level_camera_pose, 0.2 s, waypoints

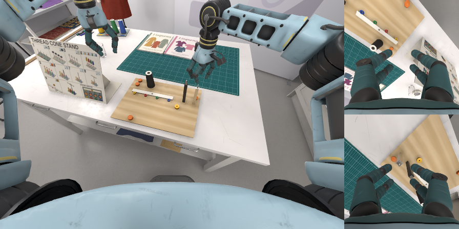R 124 344 425, 0 100 0, -83 0 -55, 37, tips 19 -27 131, 19 26 131, -19 27 131, -19 -26 131. L -267 253 481, 0 100 1, -92 0 -39, 37, tips 18 27 131, 19 -27 131, -19 -27 131, -19 27 131. Base. Head 0 57. Camera 557, 0 84 54, 100 0 0
R531586356500600500417500445037t500500500i500500500m500500500r500500500 L433563370500600501408500461037t500500500i500500500m500500500r500500500 B500500500 E500500

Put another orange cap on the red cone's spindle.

R531586356500600500418500443037t500501500 L433563370500600501408500462037i500501500 B551569429 E501500
